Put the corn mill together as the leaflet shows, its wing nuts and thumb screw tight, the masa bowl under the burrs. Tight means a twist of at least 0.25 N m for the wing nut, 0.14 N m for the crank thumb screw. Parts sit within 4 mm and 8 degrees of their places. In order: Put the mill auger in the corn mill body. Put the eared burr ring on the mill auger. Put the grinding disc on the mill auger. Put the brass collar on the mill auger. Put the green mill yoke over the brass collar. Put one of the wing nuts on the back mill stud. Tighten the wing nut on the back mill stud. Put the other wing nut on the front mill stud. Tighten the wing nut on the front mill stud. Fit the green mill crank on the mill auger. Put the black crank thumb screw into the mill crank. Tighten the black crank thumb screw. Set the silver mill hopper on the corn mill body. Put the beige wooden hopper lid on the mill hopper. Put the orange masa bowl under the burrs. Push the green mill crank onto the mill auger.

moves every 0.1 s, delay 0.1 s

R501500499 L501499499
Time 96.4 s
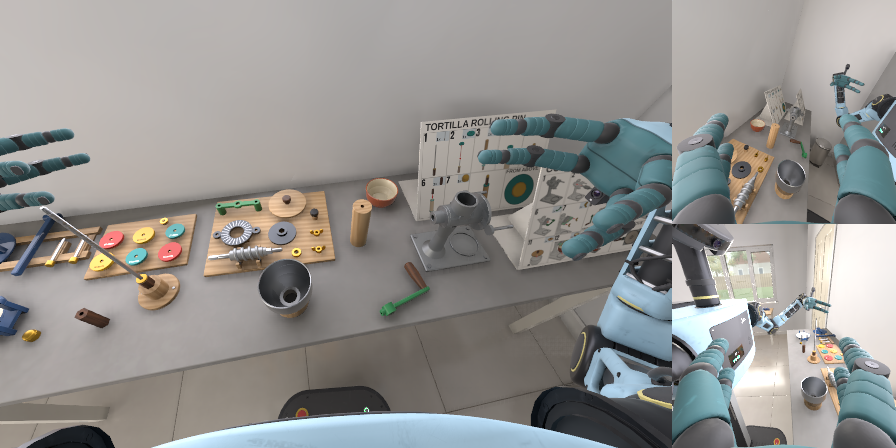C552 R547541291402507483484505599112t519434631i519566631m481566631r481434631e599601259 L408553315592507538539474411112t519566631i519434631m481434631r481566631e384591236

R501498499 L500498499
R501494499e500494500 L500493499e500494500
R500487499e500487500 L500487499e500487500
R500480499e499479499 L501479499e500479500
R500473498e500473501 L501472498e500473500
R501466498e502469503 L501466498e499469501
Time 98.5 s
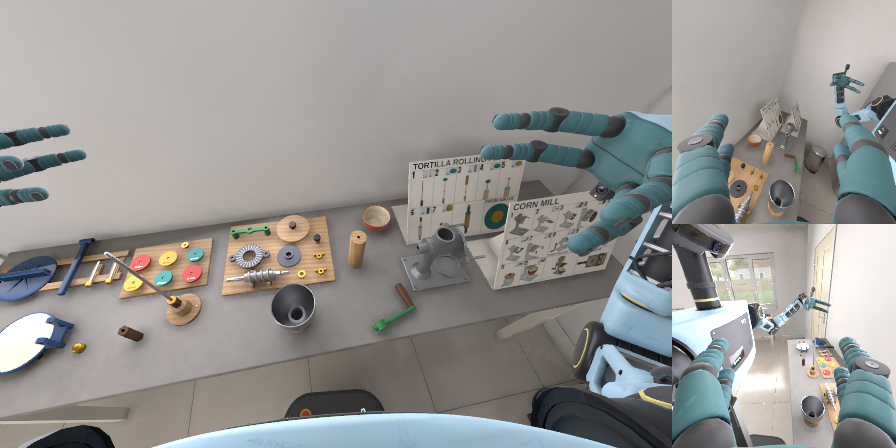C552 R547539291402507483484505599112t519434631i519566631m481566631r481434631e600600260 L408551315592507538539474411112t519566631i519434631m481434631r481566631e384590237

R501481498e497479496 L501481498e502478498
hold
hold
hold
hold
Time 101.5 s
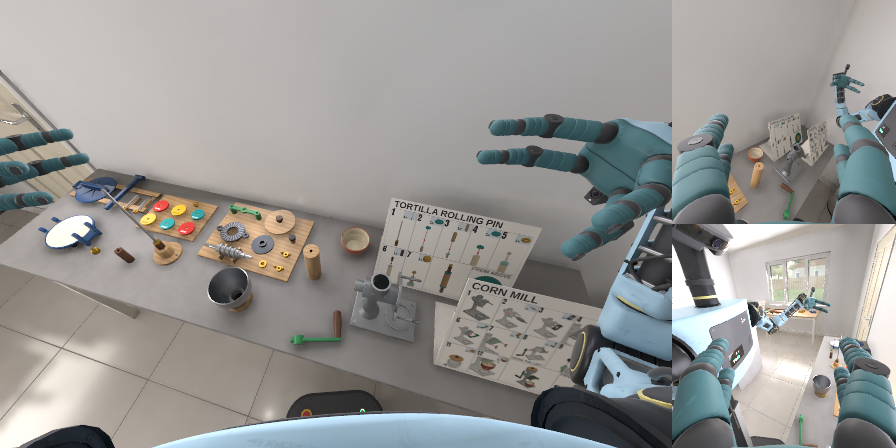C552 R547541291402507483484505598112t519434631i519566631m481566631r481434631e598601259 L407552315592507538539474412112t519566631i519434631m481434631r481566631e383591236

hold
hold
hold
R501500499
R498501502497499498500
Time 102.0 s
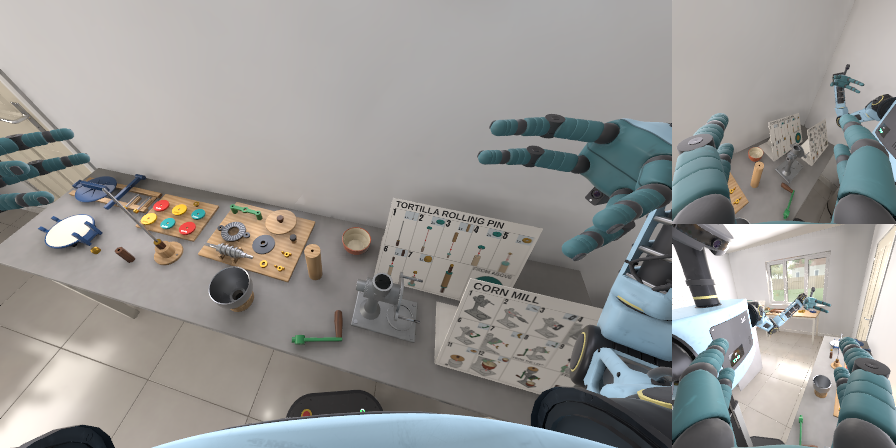C552 R547541291402507483484505599112t519434631i519566631m481566631r481434631e599601259 L408553315592507538539474411112t519566631i519434631m481434631r481566631e384591236

R494503506492499495500e503495506
R491506513486498491500e504491511
R487511519479498487500e506487515
R483516525472499482500e508482519
R480523531466502477500e511477520
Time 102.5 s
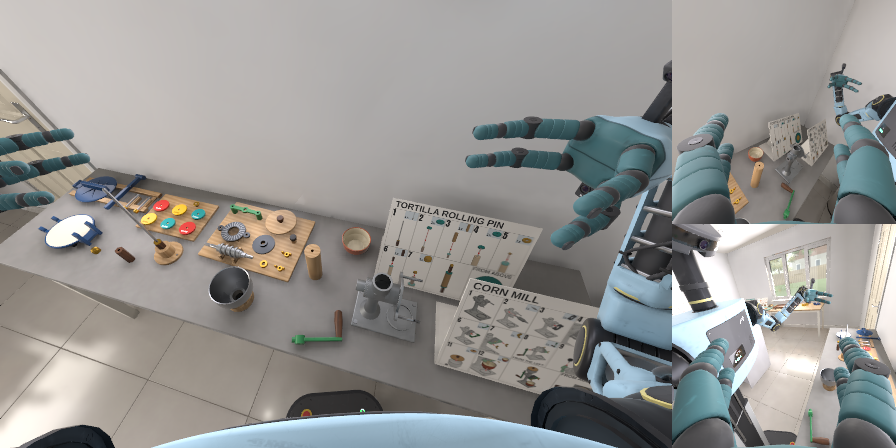C552 R545542295403512480482519597112t519434631i519566631m481566631r481434631e600598262 L408553315592507538539474411112t519566631i519434631m481434631r481566631e384591236

R479531536460505471500e512472522
R481541540455510465500
R487552543451516459500
R497563545448523453500e517459517
R513572545447530449500e518457513
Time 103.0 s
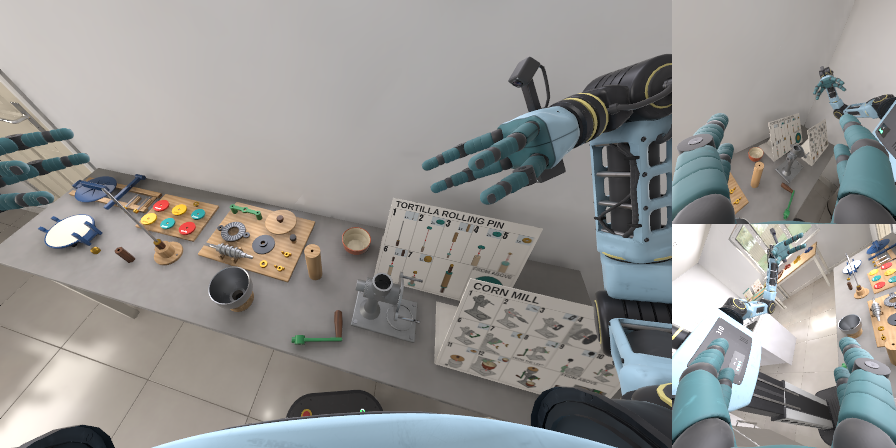C552 R538556309411535472505570571112t519434631i519566631m481566631r481434631e605587270 L408553315592507538539474412112t519566631i519434631m481434631r481566631e384591236

R532579543447538445500e520455507
R555582539449546443500e520455502
R577581532451553442500e521456495
R598577523455558442500e520459491
R614569511458562443500e519463487
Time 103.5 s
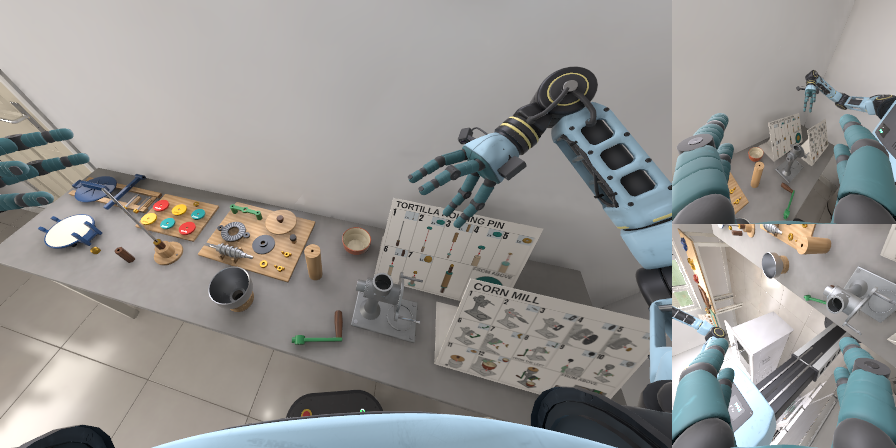C552 R550587326435570470575566492112t519434631i519566631m481566631r481434631e612571273 L408553315592507538539474412112t519566631i519434631m481434631r481566631e384591236

R624559497462563445500e518467482
R628548483466562448500e516473482
R625537471470559451500e515476478
R617528462474555456500e513482479
R604520456477549461500e511486480
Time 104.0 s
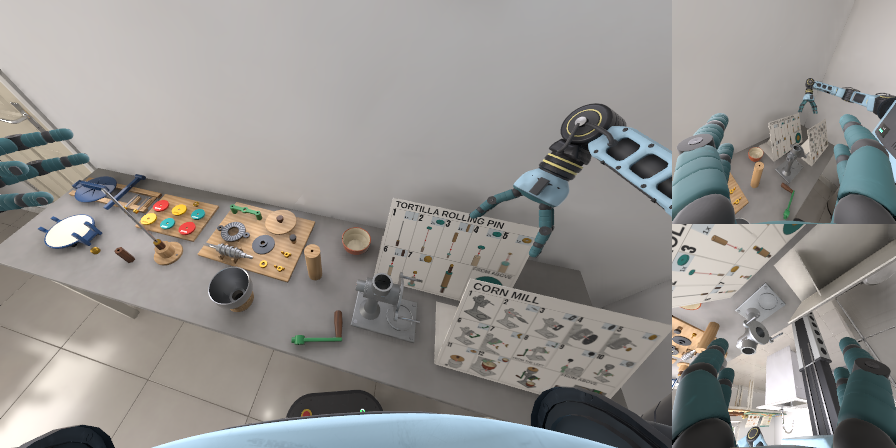C552 R597610325467588466551486415112t519434631i519566631m481566631r481434631e618558267 L408553315592507538539474411112t519566631i519434631m481434631r481566631e384591236

R588514455481542467500e509490482
R570510458484534473500e507492485
R552506465488526479500
R534504475492518485500
R519501485
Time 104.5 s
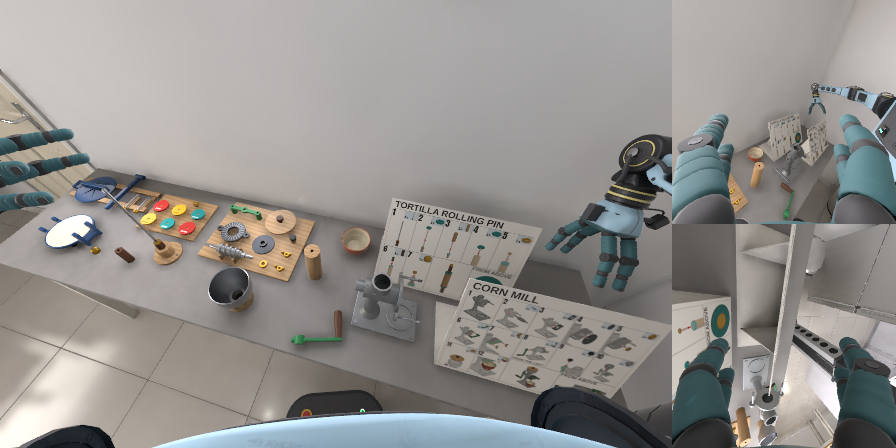C552 R631617308483588455487453413112t519434631i519566631m481566631r481434631e622554260 L408553315592507538539474411112t519566631i519434631m481434631r481566631e384591236

hold
hold
hold
hold
hold
hold
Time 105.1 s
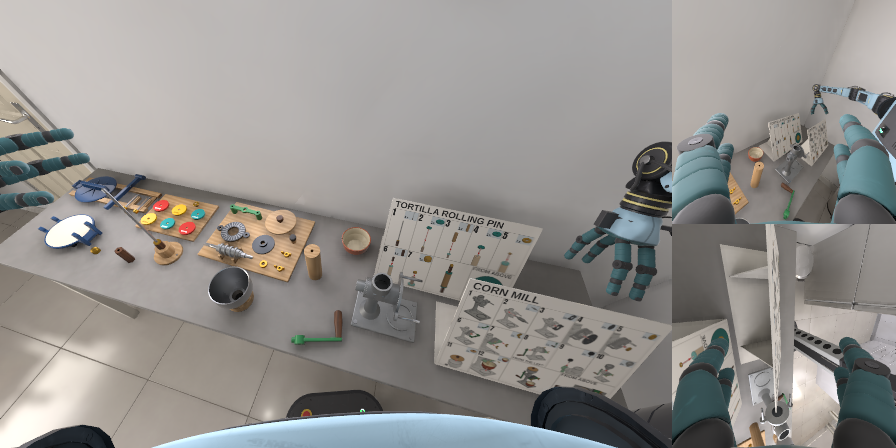C552 R635617305486587453475451416112t519434631i519566631m481566631r481434631e622554258 L408552315592507538539474411112t519566631i519434631m481434631r481566631e384591236

R499499498
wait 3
R498515495t500509500i500491500m500491500r500509500
R497531492499500500500t500512500i500488500m500488500r500512500
R496541490t500511500i500489500m500489500r500511500
R496540491t500511499i500489499m500490499r500511499
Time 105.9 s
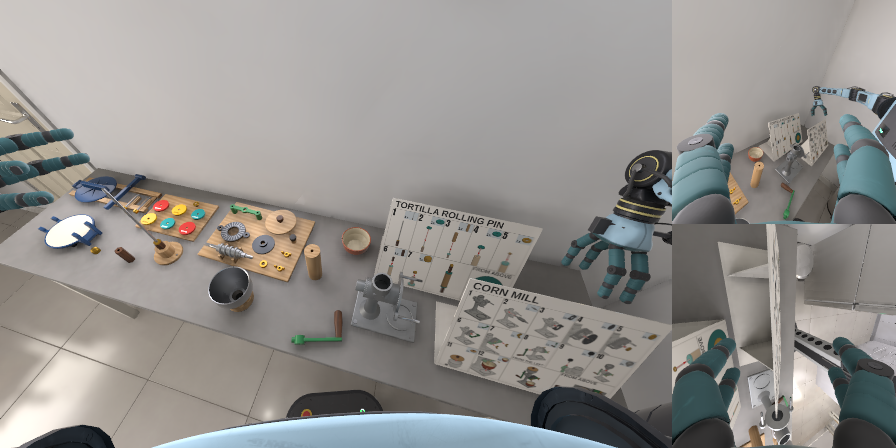C552 R635623303485587453476450417097t519444631i519557632m481557632r481443632e623554258 L408553315592507538539474411112t519566631i519434631m481434631r481566631e384591236

R497528494t500511500i500489500m500489500r500511500
Rt500511500i500489500m500489500r500511500
Rt500512500i500488500m500488500r500512500
Rt500512500i500489500m500489500r500511500
Rt500512500i500489500m500489500r500511500
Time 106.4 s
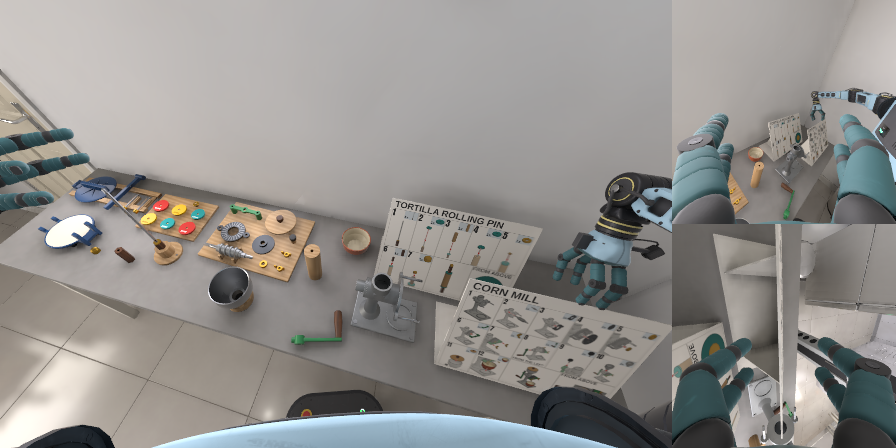C552 R634631302485587452476450417064t519461631i519541631m481542631r481459631e622557259 L408552315592507538539474411112t519566631i519434631m481434631r481566631e384591236

R500500499t500512500i500488500m500488500r500512500
Rt500505500i500488500m500488500r500512500
Rt500505500i500495500m500495500r500505500
Rt500504500i500494500m500494500r500506500
Rt500506499i500492498m500492498r500508498
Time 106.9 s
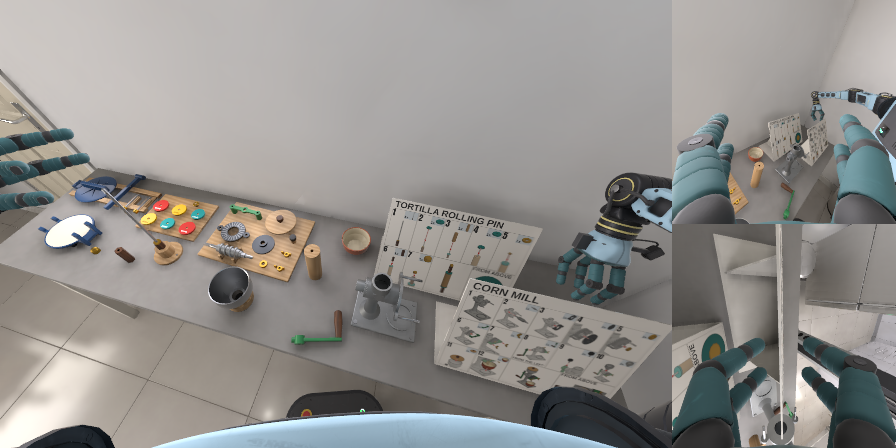C552 R634632302485587452476450417038t519473631i519528631m481528631r481472631e622557259 L408553315592507538539474411112t519566631i519434631m481434631r481566631e384591236

R500500498t500502500i500497500m500497500r500503500
R499508495500501499500i500499500m500499500r500501500
R498518490
R497524487t500499500
R497525486
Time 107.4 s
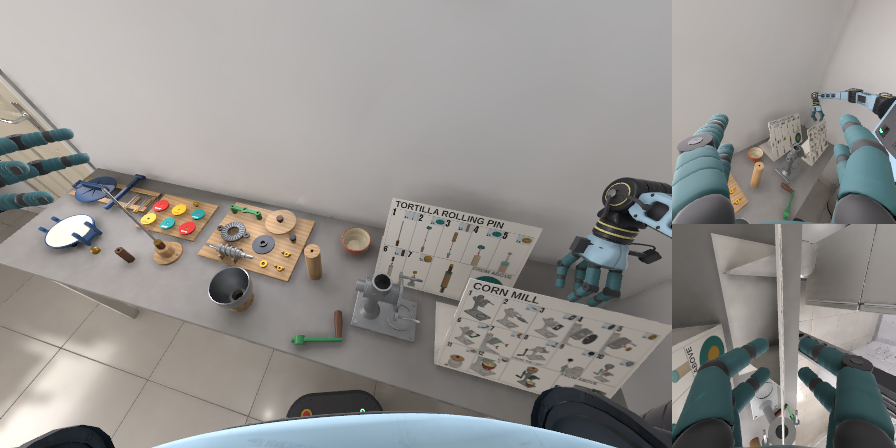C552 R634635300486587452475450417031t519476631i519524631m481524631r481476631e622557259 L408553315592507538539474411112t519566631i519434631m481434631r481566631e384591236

R497524486
R497521487
R497515490
R498508494
hold
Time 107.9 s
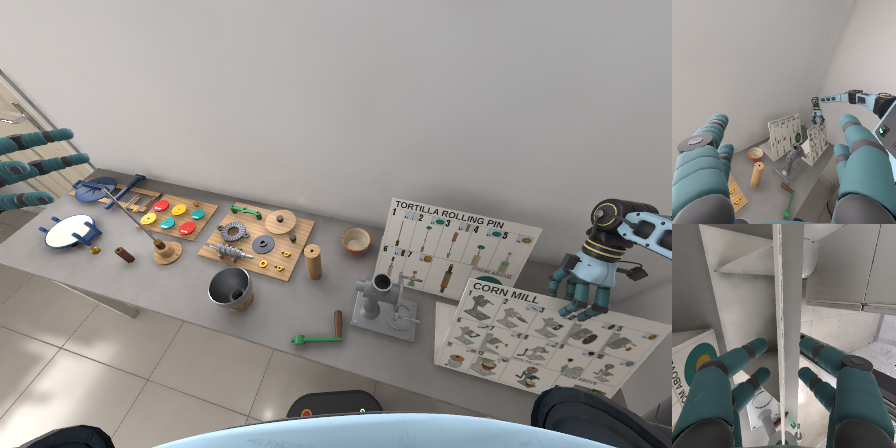C552 R632643296486587452474450417032t519476631i519524631m481524631r481476631e622559257 L408552315592507538539474411112t519566631i519434631m481434631r481566631e384591236

hold
hold
Rt500504500i500496500m500496500r500504500
Rt500505500i500495500m500495500r500505500
Rt500505500i500495500m500495500r500505500
Rt500505500i500495500m500495500r500505500
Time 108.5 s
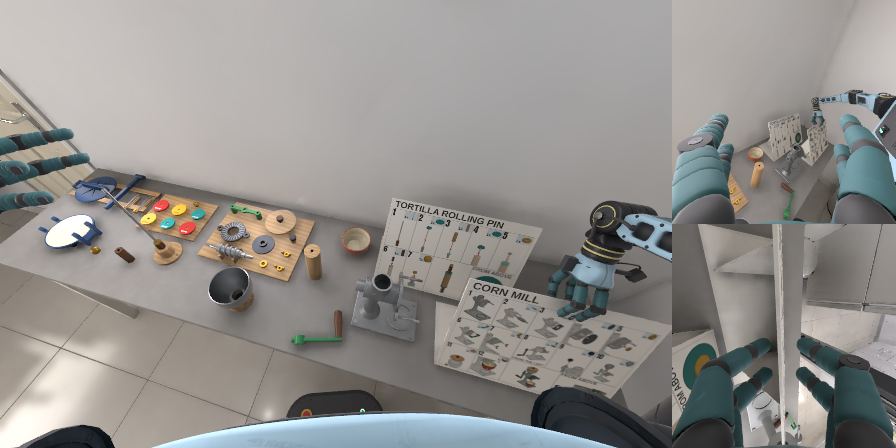C552 R632644296486587452474450417025t519480631i519520631m481521631r481480631e622559257 L408552315592507538539474411112t519566631i519434631m481434631r481566631e384591236

Rt500505500i500495500m500495500r500505500
Rt500505500i500495500m500495500r500505500
Rt500505500i500495500m500495500r500505500
Rt500505500i500495500m500495500r500505500
Rt500505500i500495500m500495500r500505500
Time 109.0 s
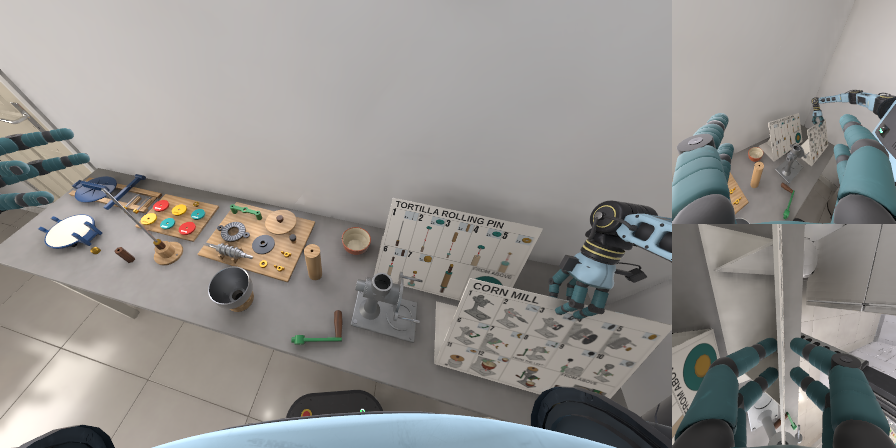C552 R632644296486587452474450417010t519487631i519513631m481514631r481487631e622559257 L408553315592507538539474411112t519566631i519434631m481434631r481566631e384591236

Rt500503500i500495500m500495500r500505500
Rt500499500i500495500m500495500r500505500
Ri500495500m500495500r500505500
Rt500503499i500497499m500497499r500504499
Rt500512495i500486493m500486493r500515492
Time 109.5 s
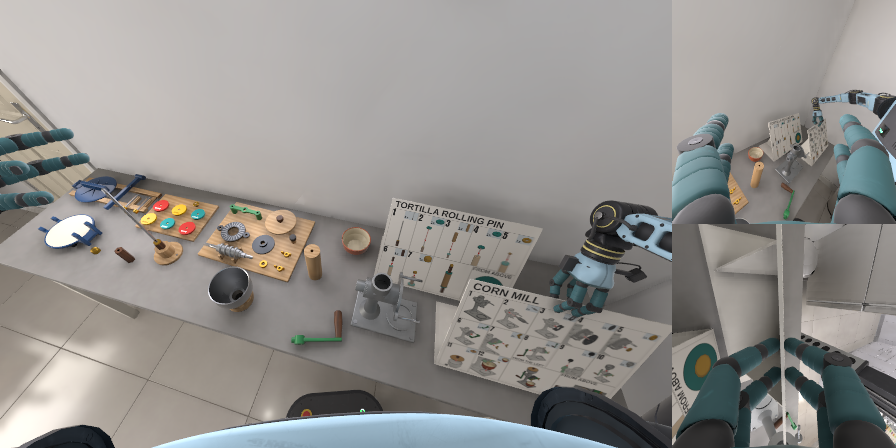C552 R632644296486587452474450417003t519488631i519507631m481508631r481491632e622559257 L408552315592507538539474411112t519566631i519434631m481434631r481566631e384591236

Rt500519491i500476485m500476485r500526484
R500495498t500520489i500472480m500472480r500530479
R501490498500498501500m500472481r500529481
R504488495500495501500t500518490i500473481
R508490490500490501500
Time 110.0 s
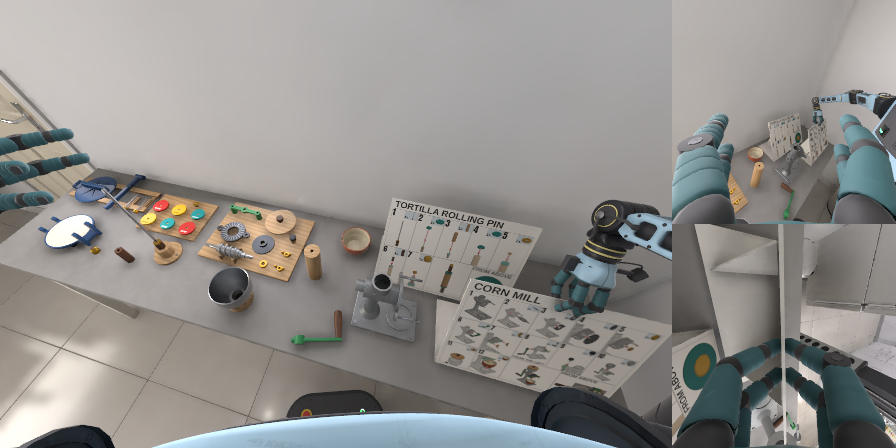C552 R632643295486587452475450417000t519493630i519505630m481506630r481493631e622558257 L408552315592507538539474411112t519566631i519434631m481434631r481566631e384591236

R512494485500485500500
R516497481500481500500
R518497480500479500500
R518498479500479500500
R518498479499478500500
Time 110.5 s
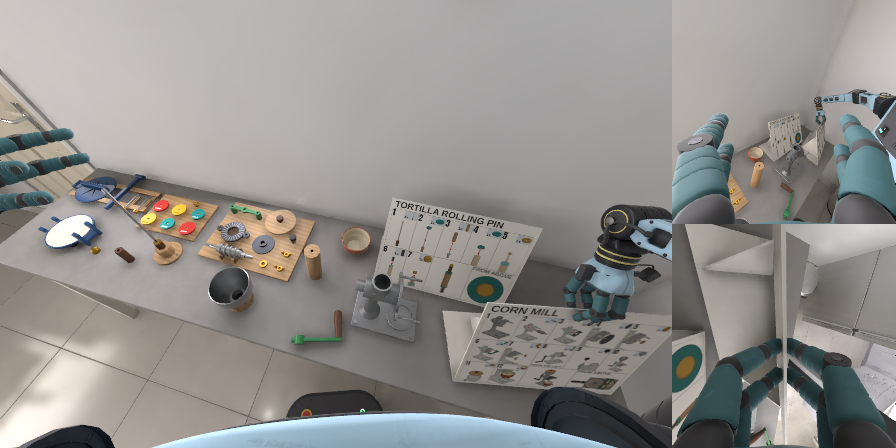C552 R638641289496587451494451413000t519493630i519506630m481506630r481493631e624556252 L408552315592507538539474411112t519566631i519434631m481434631r481566631e384591236

R518498478499478500500
R519498478499478500500
R519498479500478500500
R519498479500479500500
R518498478500479500500
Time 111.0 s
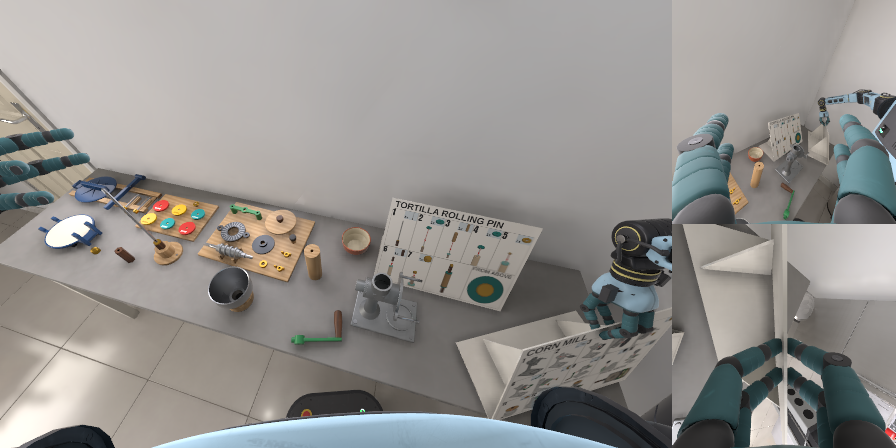C552 R646641281511587452520450416000t519493630i519506630m481506630r481493631e625554244 L408552315592507538539474411112t519566631i519434631m481434631r481566631e384591236

R518499478500478500500
R518499478500478500500e502493476
R519499478500478500500e501494475
R519498478500479500500e501494474
R518498479500480500500
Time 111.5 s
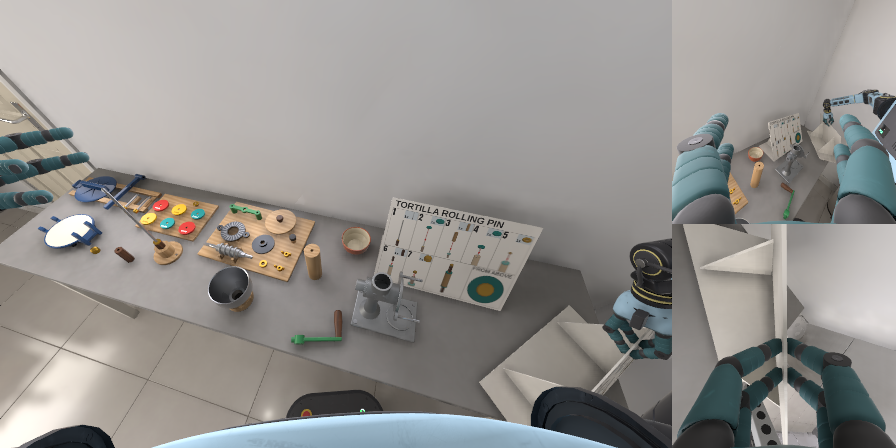C552 R654640273525587457544451425000t519493630i519506630m481506630r481493631e626550235 L408552315592507538539474411112t519566631i519434631m481434631r481566631e384591236

R516499481500482500500
R512502485499486500500
R508504490500490499500
R504504494
hold
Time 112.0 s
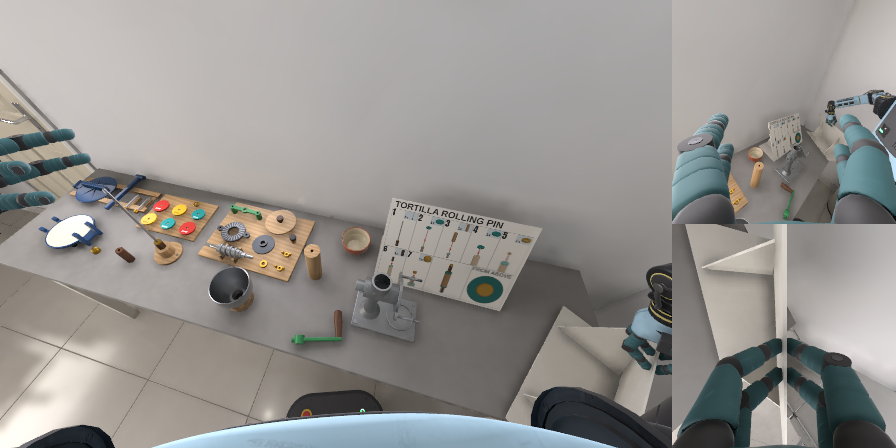C552 R659642268533587463559450436000t519493630i519506630m481506630r481493631e625549228 L408553315592507538539474411112t519566631i519434631m481434631r481566631e384591236

R501502498500499500500
hold
hold
hold
hold
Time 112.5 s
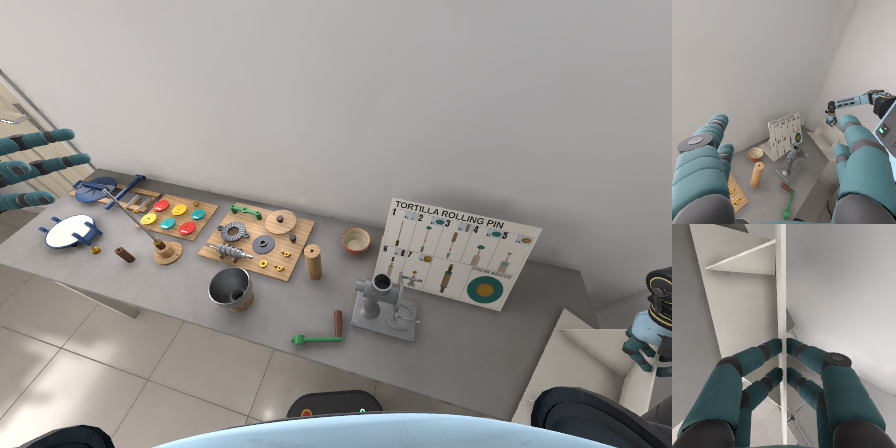C552 R660642267534587464559450437000t519493630i519506630m481506630r481493631e625549228 L408553315592507538539474411112t519566631i519434631m481434631r481566631e384591236

R499501499
R499503498
R500504498
R501504498
R501499498
R501498498
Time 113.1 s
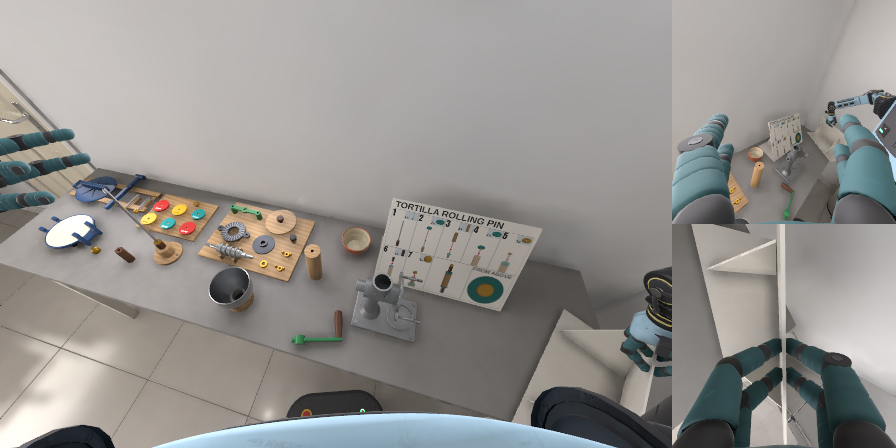C552 R660643267534587464559450437000t519493630i519506630m481506630r481493631e626549228 L408553315592507538539474411112t519566631i519434631m481434631r481566631e384591236

hold
hold
hold
hold
R500500499t500511495i500481489m500481489r500519490
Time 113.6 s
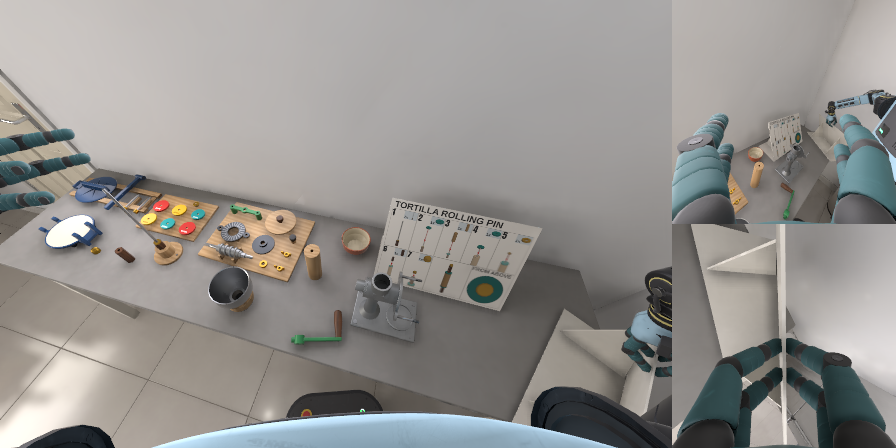C552 R660643267534587464559450437000t519493630i519506630m481506630r481493631e625549228 L408553315592507538539474411112t519566631i519434631m481434631r481566631e384591236

Rt500503499i500495498m500495498r500505498
Rt500498500i500502500m500502500r500498500
Rt500497500i500503500m500503500r500497500
R500500498t500494500i500508500m500508500r500493500
Rt500484501i500516500m500516500r500485500
Rt500483500i500513500m500513500r500483499
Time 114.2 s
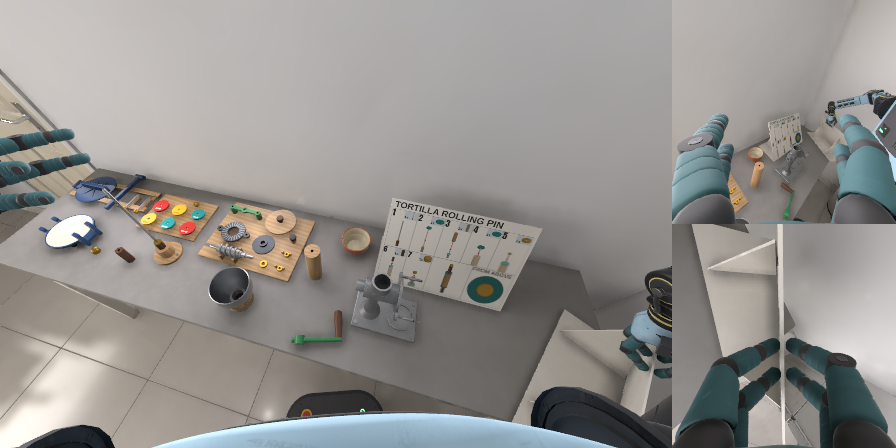C552 R660643267534587464559450437008t519487630i519511631m481512631r481487631e625549228 L408553315592507538539474411112t519566631i519434631m481434631r481566631e384591236

Rt500487500i500509500m500509500r500486499
Rt500497500r500491498
Rt500499500i500501500m500500501r500498499
Rt500507499i500489497m500489497r500513498
Rt500504500i500501500m500501500r500503501
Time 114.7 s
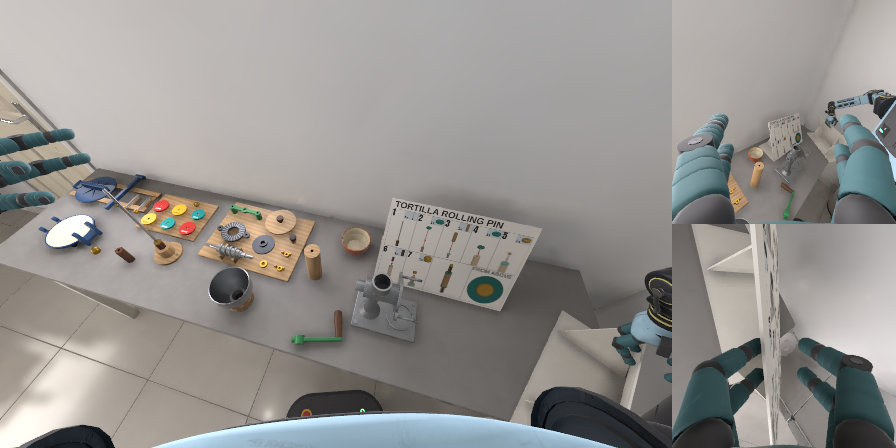C552 R660643267534587464559450437033t519473631i519522631m481522631r481471630e625549228 L408553315592507538539474411112t519566631i519434631m481434631r481566631e384591236

Rt500500501i500502501r500503502
Rt500503500i500495499m500494499r500504500
R498495500t500509497i500483494m500482494r500515495
R493482505t500511496i500482493m500480493r500517494
R486469512t500507498i500490497m500489497r500511497
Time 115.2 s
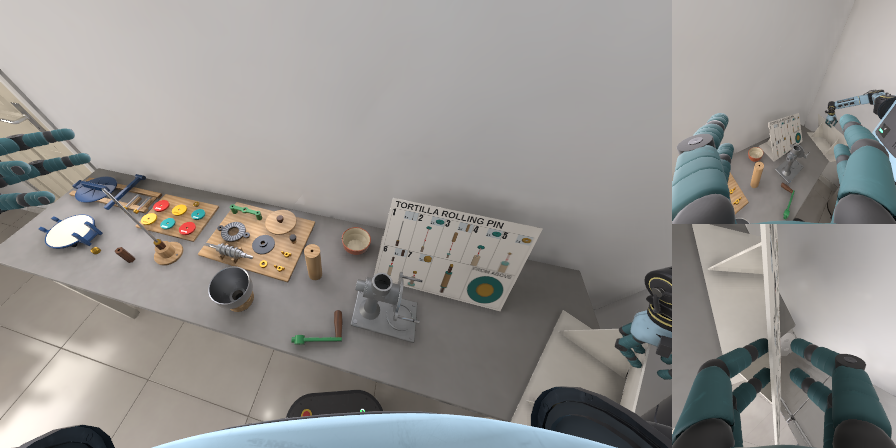C552 R659642267534587464559450437013t519481629i519511628m481510628r481483629e625549228 L408553315592507538539474411112t519566631i519434631m481434631r481566631e384591236

R478461519501501500500t500493503i500515505m500516505r500491504
R468462525502504499500i500518506m500522506r500486505
R454475532505509498500m500517504r500488503
R442490538507513498500r500495500
R434501542510518497500
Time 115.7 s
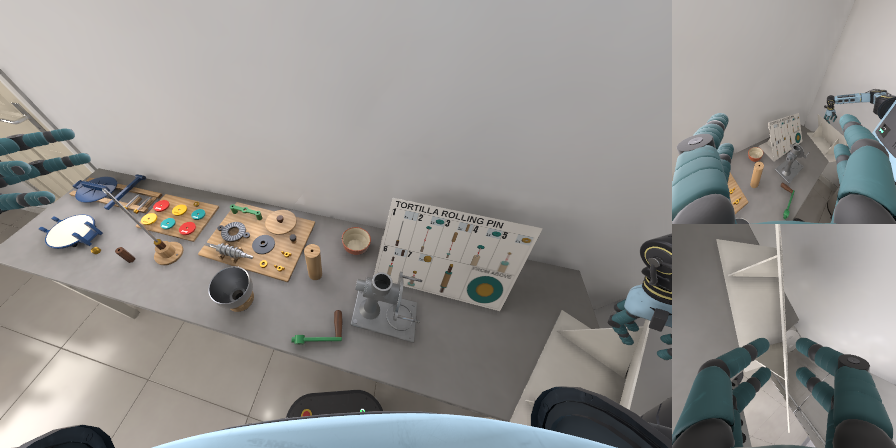C552 R648630277534588465555452432028t519477631i519521631m481522631r481476631e625547227 L408553315592507538539474411112t519566631i519434631m481434631r481566631e384591237

R431505543511521497500r500501500
R429506543513523496500
R429506542513524496500
R429506542513524497500
R430506542512524498500
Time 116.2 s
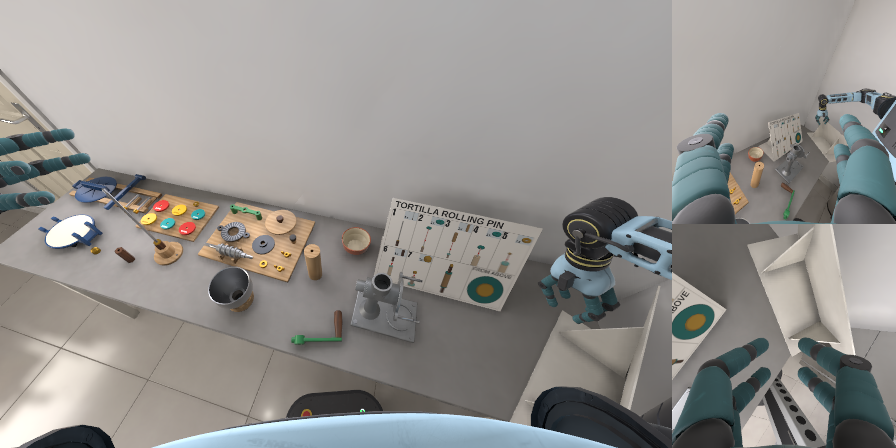C552 R622632294530591470530461413030t519477631i519523631m481523631r481477631e626552241 L408553315592507538539474412112t519566631i519434631m481434631r481566631e384591236

R432506541511522498500
R437505538510519498500e484510551
R446504532508515499500e483507545
R458503524506511500500e485504535
R475502514e490505521
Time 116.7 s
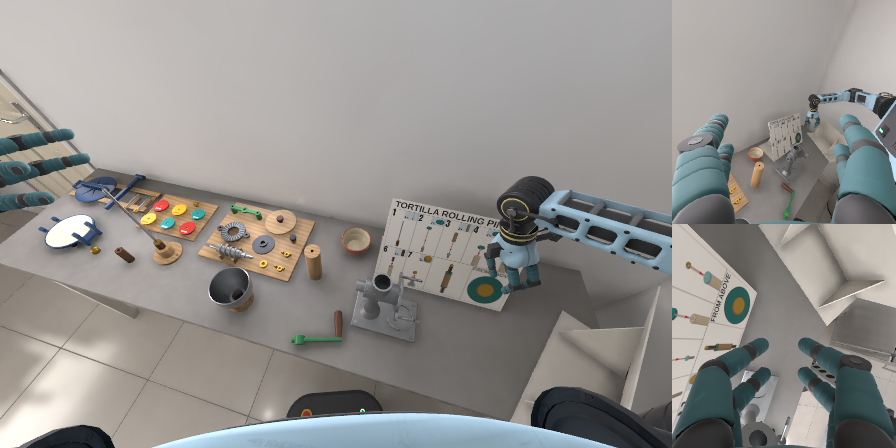C552 R597634310525593475504473404030t519477631i519523631m481523631r481477631e622557260 L408553315592507538539474412112t519566631i519434631m481434631r481566631e384591236

R488501506
hold
hold
R500500499500500500500
hold
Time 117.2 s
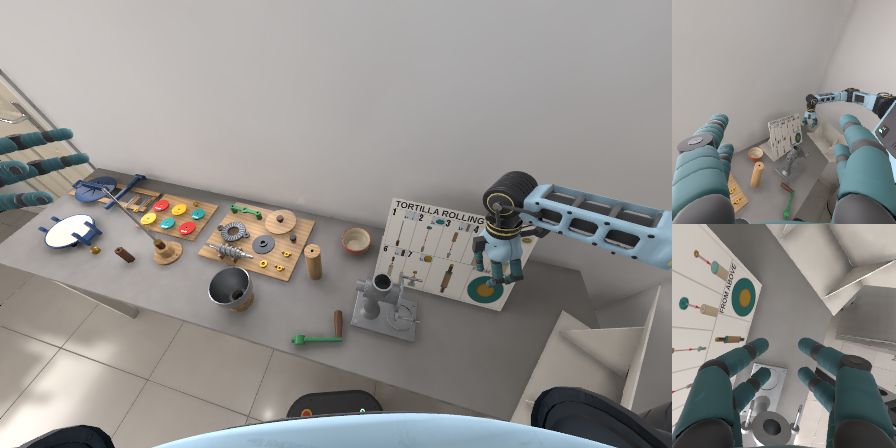C552 R592634313524594476500475403030t519477631i519523631m481523631r481477631e619558266 L408552315592507538539474411112t519566631i519434631m481434631r481566631e384591236

hold
R500499499
B501504503
R501499499 B505512508
B509523516
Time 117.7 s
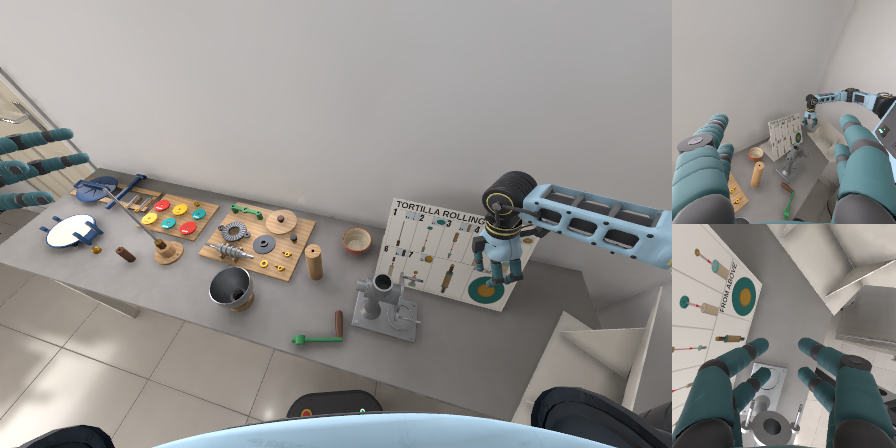C552 R592634313524594476500475403030t519477631i519523631m481523631r481477631e619558265 L408552315592507538539474411112t519566631i519434631m481434631r481566631e384591236

B513534524
B517544532
B520552538
B522558542
B523563545
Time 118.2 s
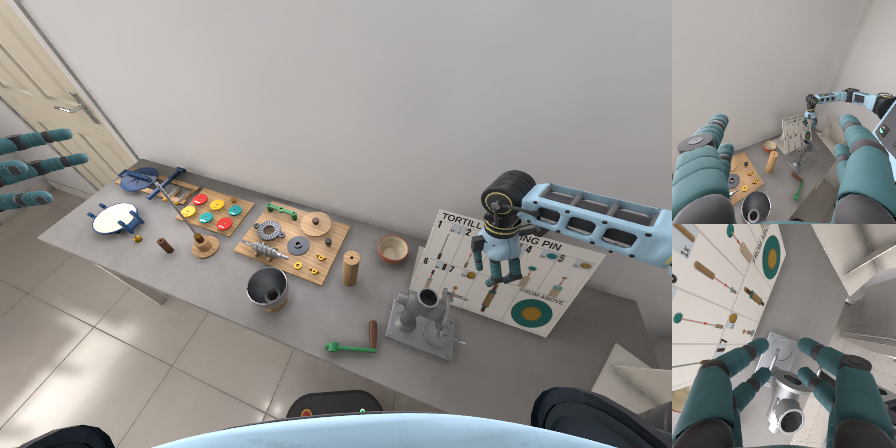C552 R592634313524594476500475403030t519477631i519523631m481523631r481477631e622558263 L407553315592507538539474412112t519566631i519434631m481434631r481566631e387591236

B523565546
B523565546
B522562545
B521557542
B519551537
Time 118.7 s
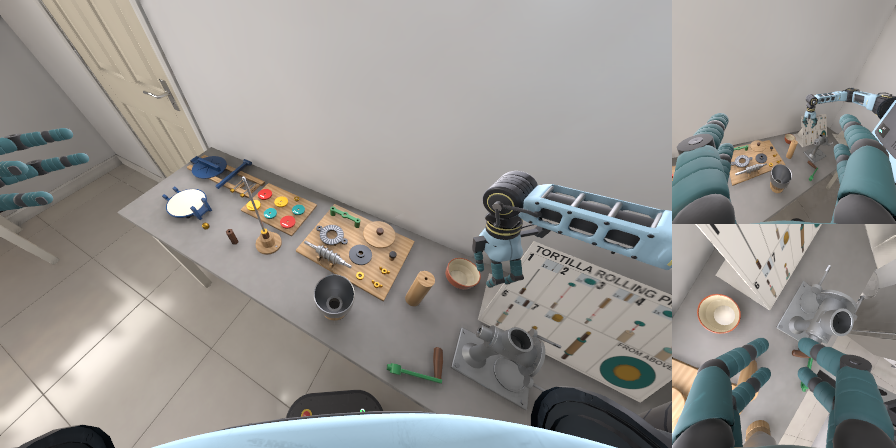C552 R593634313524594476500475403030t519477631i519523631m481523631r481477631e624558262 L408553315592507538539474412112t519566631i519434631m481434631r481566631e388591236

B516543530
B512533523
B508522516
B505511508
hold
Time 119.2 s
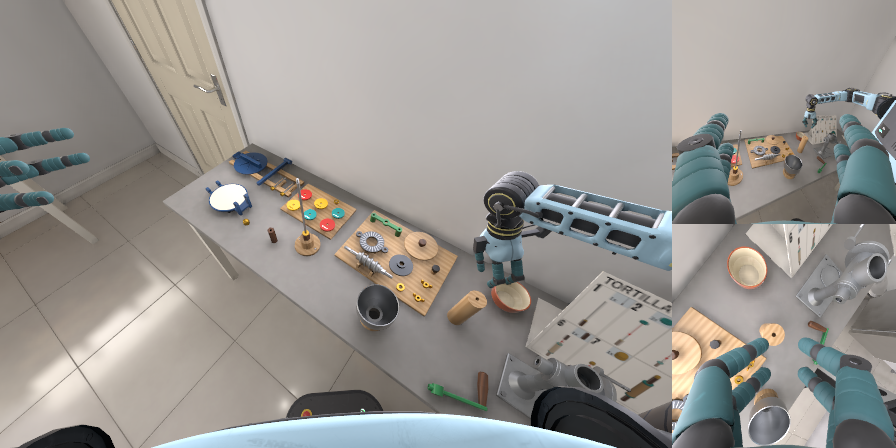C552 R594634313525594476500475403030t519477631i519523631m481523631r481477631e622558264 L409553314592507538539474411112t519566631i519434631m481434631r481566631e387591235

hold
hold
hold
hold
hold
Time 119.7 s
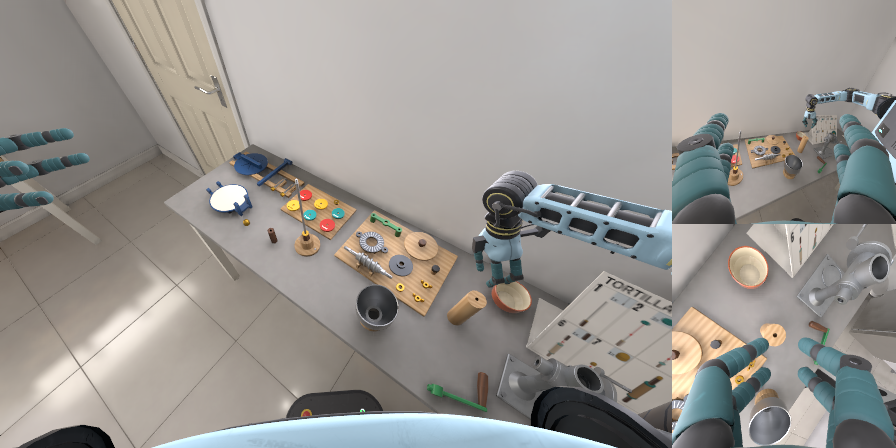C552 R592634313524594476500475403030t519477631i519523631m481523631r481477631e619558266 L408552315592507538539474411112t519566631i519434631m481434631r481566631e383591236

hold
hold
hold
R488501507501503500500t500491500i500510500m500509500r500491500
R473502516503507499500t500489500i500512500m500511500r500488500
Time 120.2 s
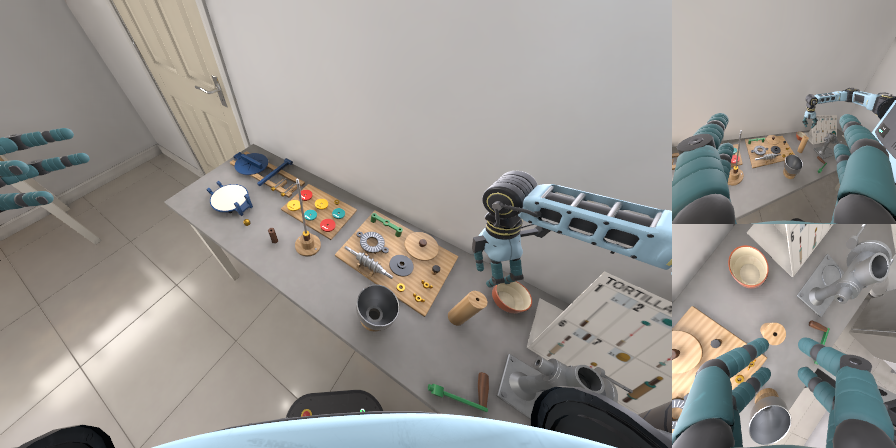C552 R592634313524594476500475403030t519476631i519523631m481524631r481477631e619558266 L408552315592507538539474411112t519566631i519434631m481434631r481566631e384591236

R456504527505511499500r500490500
R446505533507515499500
R440505537509519499500
R437505538510522499500
R436505539510524499500
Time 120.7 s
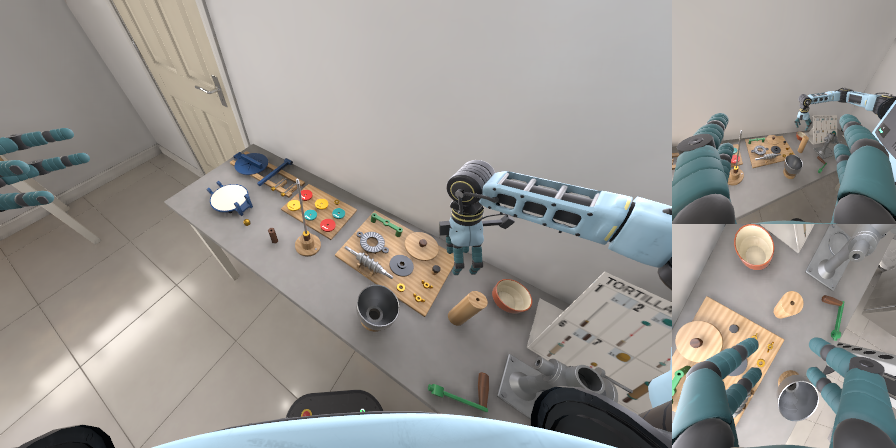C552 R575636325522595478482482403052t519466631i519534631m481534631r481466631e611561278 L408553315592507538539474412112t519566631i519434631m481434631r481566631e384591236

R436506538510524500500
R435506539510524500500
R436506539510524500500
R438505538510522500500
R442505535509519501500
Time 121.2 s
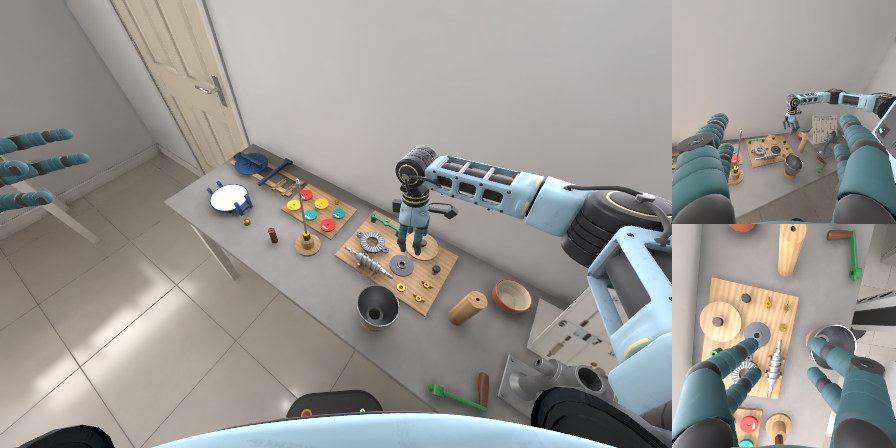C552 R550638341517597484452494413052t519466631i519534631m481534631r481466631e592567293 L408552315592507538539474412112t519566631i519434631m481434631r481566631e384591236

R451504530507515501500
R461503523505511501500
R476502514
R488501507
R497500502
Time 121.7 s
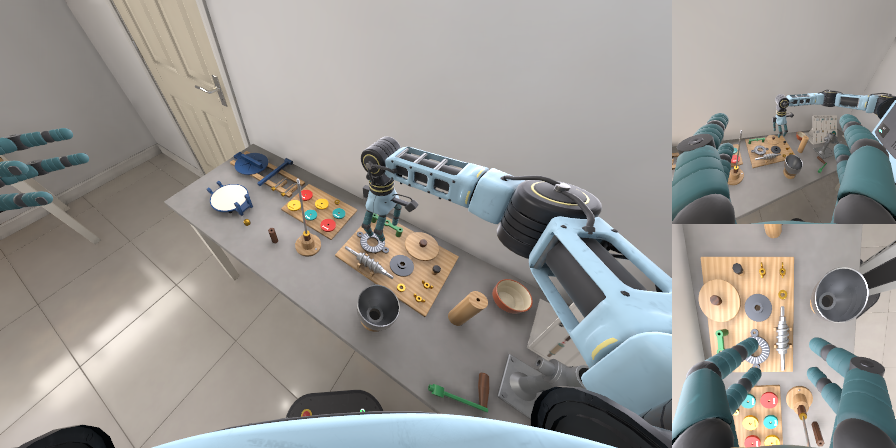C552 R533640352514598487437499422052t519466631i519534631m481534631r481466631e573569301 L408553315592507538539474412112t519566631i519434631m481434631r481566631e385591235

hold
hold
hold
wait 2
R502500500
R503500500
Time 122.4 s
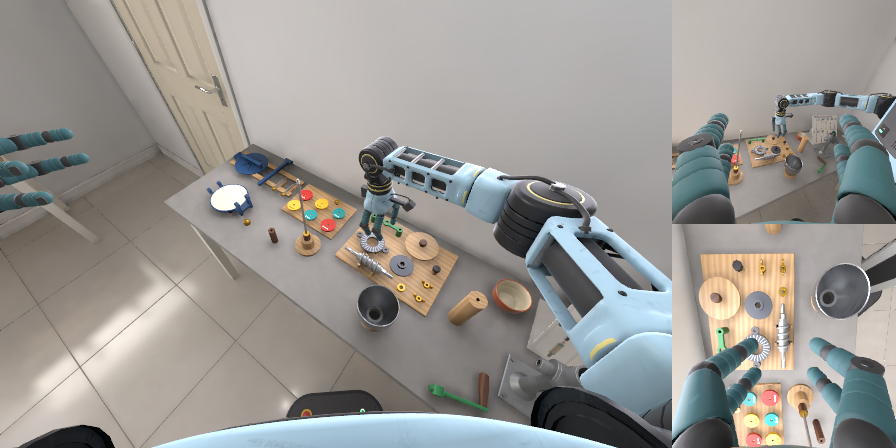C552 R532640353514598488437500422052t519466631i519534631m481534631r481466631e572569301 L408553315592507538539474411112t519566631i519434631m481434631r481566631e384591236

hold
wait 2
R501499498
hold
R501500498 L501501499
R501505499e499503501 L502505499e500505501
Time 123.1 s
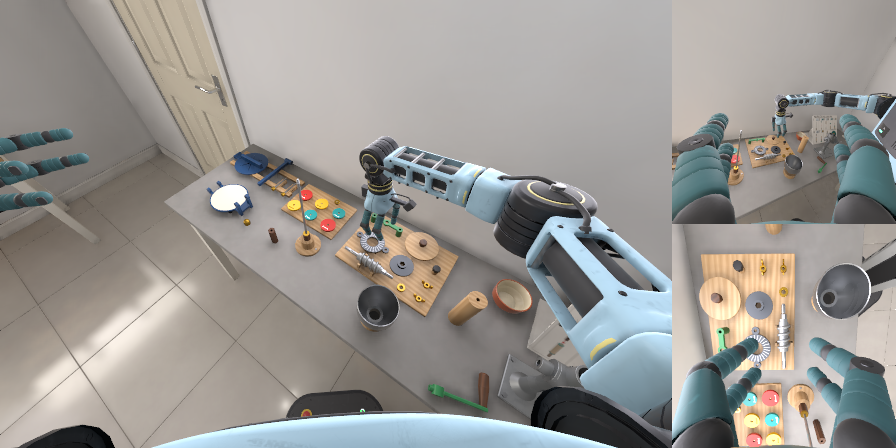C552 R533640353514598488437500422052t519466631i519534631m481534631r481466631e572569301 L408553315592507538539474411112t519566631i519434631m481434631r481566631e384591236

R501512499e499510501 L502512499e499512501
R501520499e499519501 L502519498e499520501
R501527499500501500500e499526500 L501526498e500526501
R501533499e497531500 L501533498e502530500
R501534499e497531500 L501534499e502531500
